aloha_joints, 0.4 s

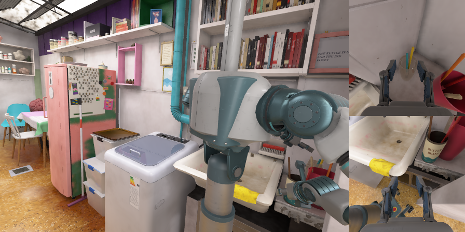R joints -3 57 -50 144 8 -41 -153, 281 -84 156, 52 63 -57, 77 -63 0, 45. L joints 65 27 -75 74 34 -30 -142, 733 74 242, 79 -40 -46, -45 -89 0, 53. Torso joints 534. Base. Camera -414 -416 539, 46 88 -16, 89 -45 6
[1.134, 0.476, -1.306, 1.295, 0.601, -0.519, -2.472, 0.55, -0.055, 0.996, -0.869, 2.514, 0.140, -0.708, -2.678, 0.47, 0.534, 0.000, 0.000, 0.000]

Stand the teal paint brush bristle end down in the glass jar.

[1.110, 0.692, -1.243, 1.683, 0.567, -0.695, -2.383, 0.56, -0.052, 0.998, -0.868, 2.516, 0.144, -0.710, -2.677, 0.47, 0.533, 0.000, 0.000, 0.000]
